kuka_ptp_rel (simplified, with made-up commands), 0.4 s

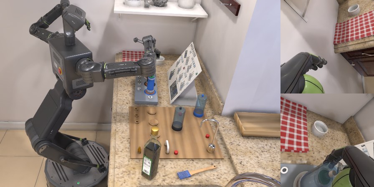R joints 104 38 -94 96 80 -63 37, 553 -100 154, 0 0 -100, 90 44 0, 52, tips 15 13 124, 25 79 125, 7 80 125, -10 40 61, -21 39 55. L joints 112 107 -61 131 103 -98 26, 260 405 250, 0 -1 -100, -100 0 0, 96, tips 15 12 123, 21 -106 124, 4 -106 125, -13 -107 122, -28 -104 102. Torso joints 420. Base. Camera -466 -1403 1022, 48 67 -57, 83 -55 7

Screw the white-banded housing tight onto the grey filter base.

R: PTP_REL {A1 2.78, A2 -11.04, A3 -2.96, A4 -1.81, A5 -9.76, A6 -24.36, A7 47.82}
R: GRIP(36.7)
R: SET_thumb({thumb_x -0.6, thumb_y 0.9, thumb_z -0.1})
R: SET_ring({ring_x 0.1, ring_y 0.3, ring_z -2.9})
R: SET_little({little_x -0.6, little_y 0.5, little_z -2.2})
L: PTP_REL {A1 0.05, A2 0.02, A3 0.06, A4 0.07, A5 0.06, A6 -0.06, A7 0.05}
